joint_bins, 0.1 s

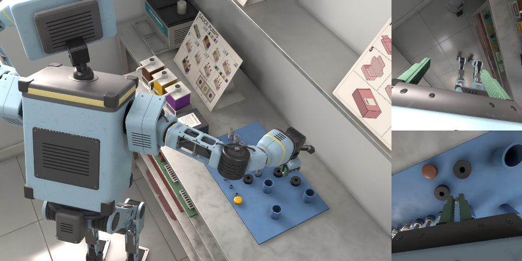R joints 113 113 -106 79 -86 73 21, 178 -765 76, -1 -1 -100, -83 -55 1, 12. L joints 138 53 -69 118 122 -115 76, 357 243 408, 0 0 -100, 0 -100 0, 110. Torso joints 414. Base. Camera -948 -633 1578, 64 14 -76, 22 -97 1

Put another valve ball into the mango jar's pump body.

124 130 139 144 126 135 142 0 128 128 128 128 128 128 128 255 128 128 128 128
